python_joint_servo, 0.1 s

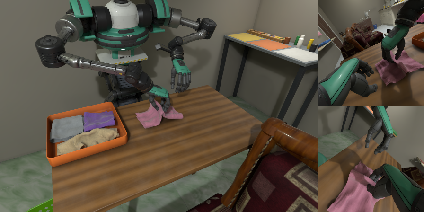R joints 87 35 -90 88 105 -53 -45, 517 -13 52, 2 1 -100, 2 100 1, 2, tips 16 42 122, 20 58 125, 4 59 125, -13 55 122, -28 58 109. L joints 67 65 -75 137 28 -64 85, 456 108 91, 13 -26 -96, -99 0 -13, 30, tips 14 -24 124, 21 -69 125, 4 -70 126, -13 -70 122, -27 -71 109. Torso joints 198. Base. Camera 1140 -333 541, -73 38 -56, 46 89 1
right.servo_j([1.525, 0.614, -1.564, 1.542, 1.828, -0.919, -0.791])
right.gripper.move(0.002)
right.move_thumb(0.016, 0.042, 0.122)
right.move_index(0.020, 0.058, 0.125)
right.move_middle(0.004, 0.059, 0.125)
right.move_ring(-0.013, 0.055, 0.122)
right.move_little(-0.028, 0.058, 0.109)
left.servo_j([1.165, 1.131, -1.309, 2.387, 0.489, -1.110, 1.476])
left.gripper.move(0.030)
left.move_thumb(0.014, -0.024, 0.124)
left.move_index(0.021, -0.069, 0.125)
left.move_middle(0.004, -0.070, 0.126)
left.move_ring(-0.013, -0.070, 0.122)
left.move_little(-0.027, -0.071, 0.109)
torso.move(0.198)
base.move(0.000, 0.000, 0.000)

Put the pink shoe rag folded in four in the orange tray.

right.servo_j([1.549, 0.625, -1.547, 1.561, 1.835, -0.946, -0.770])
right.gripper.move(0.000)
right.move_thumb(0.016, 0.046, 0.120)
right.move_index(0.020, 0.055, 0.124)
right.move_middle(0.004, 0.058, 0.124)
right.move_little(-0.028, 0.059, 0.110)
left.move_thumb(0.015, -0.024, 0.125)
left.move_middle(0.004, -0.069, 0.126)
left.move_ring(-0.013, -0.069, 0.122)
left.move_little(-0.027, -0.072, 0.109)
